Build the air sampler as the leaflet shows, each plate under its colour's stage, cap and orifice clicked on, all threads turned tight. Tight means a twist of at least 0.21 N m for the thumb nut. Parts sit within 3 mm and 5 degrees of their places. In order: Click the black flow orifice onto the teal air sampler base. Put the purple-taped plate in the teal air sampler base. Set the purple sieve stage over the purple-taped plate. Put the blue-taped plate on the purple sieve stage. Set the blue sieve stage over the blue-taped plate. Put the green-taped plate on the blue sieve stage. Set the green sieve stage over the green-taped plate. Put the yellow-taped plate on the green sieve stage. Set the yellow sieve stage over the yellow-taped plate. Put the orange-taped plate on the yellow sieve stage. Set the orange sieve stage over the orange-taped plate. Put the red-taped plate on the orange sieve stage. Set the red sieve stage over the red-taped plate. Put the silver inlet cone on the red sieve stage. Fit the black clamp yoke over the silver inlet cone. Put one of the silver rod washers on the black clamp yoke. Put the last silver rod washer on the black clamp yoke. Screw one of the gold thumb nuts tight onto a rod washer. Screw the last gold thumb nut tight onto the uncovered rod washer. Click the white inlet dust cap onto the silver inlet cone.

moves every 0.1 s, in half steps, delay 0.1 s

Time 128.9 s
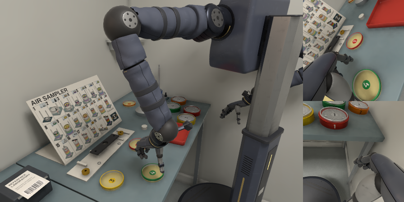C524 R618647519475593472441508580096t515488623i521606624m504606625r487607622l472604602e699553480 L499627403500600500550500413096t516514622i523394624m506392624r489458579l478460578e480507388

Ll501500493
L500504500t500498500m500501500r500500495l500500496
L500520500t500494502i500503501m500504501l500500497
L501538502t500498500i500501500m500502500l500500498
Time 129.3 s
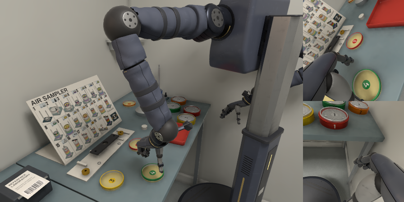C524 R618647519475593472441508580096t515488623i521606624m504606625r487607622l472604602e699553480 L499628402500600500550500413096t515512623i523395624m507394625r490460568l479461561e481508387

L500544500
L500540500
L500534500
L500528500t500501500
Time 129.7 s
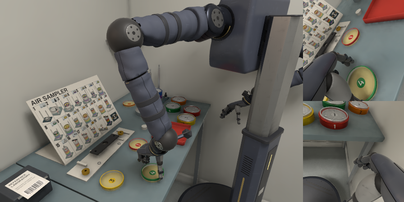C524 R618647519475593472441508580096t515488623i521606624m504606625r487607622l472604602e699553480 L499636403500600500550500413096t515510623i523396625m507396625r490460566l479461560e483516386

L500516500
hold
L500500500
Lt500491501i500507501m500505500
Li500508501m500506500
